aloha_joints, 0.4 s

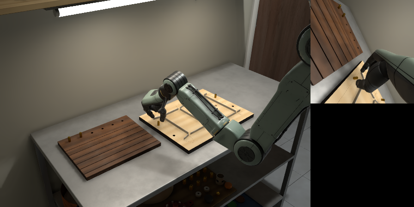R joints -17 13 107 -14 -81 -13, 642 116 63, 12 -32 -94, 94 34 0, 16, tips 19 32 148, 20 81 150, 8 53 87, -13 48 79. Torso joints 639. Camera -299 771 798, 71 -49 -50, -57 -82 -1
[-0.300, 0.233, 1.865, -0.250, -1.412, -0.219, 0.14, 0.019, 0.032, 0.148, 0.020, 0.081, 0.150, 0.008, 0.053, 0.087, -0.013, 0.048, 0.079, 0.639]

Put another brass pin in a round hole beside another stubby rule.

[-0.429, 0.371, 1.699, -0.296, -1.401, -0.150, 0.15, 0.019, 0.031, 0.148, 0.020, 0.081, 0.150, 0.008, 0.053, 0.089, -0.013, 0.048, 0.080, 0.639]
